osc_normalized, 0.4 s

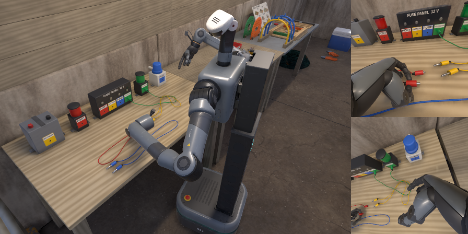R 373 -265 241, -11 85 -52, 57 -37 -73, 49, tips 17 2 124, 28 91 125, 6 44 75, -13 40 67. L 408 218 24, -4 -45 -89, -99 -11 9, 2, tips 15 -32 107, 25 -56 109, 6 -45 64, -14 -43 57. Base. Camera -195 1008 898, 35 -71 -61, -90 -44 0

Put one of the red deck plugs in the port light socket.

[0.000, 0.000, 0.000, 0.000, 0.000, 0.000, -0.01, 0.000, 0.000, 0.000, 0.000, 0.000, 0.000, 0.000, 0.000, 0.000, 0.000, 0.000, 0.000, 0.314, 0.199, 0.125, -0.100, 0.158, 0.555, 1.00, -0.004, 0.025, 0.014, 0.000, -0.023, 0.018, 0.000, 0.000, 0.000, 0.000, 0.000, 0.000, 0.000, 0.000, 0.000]
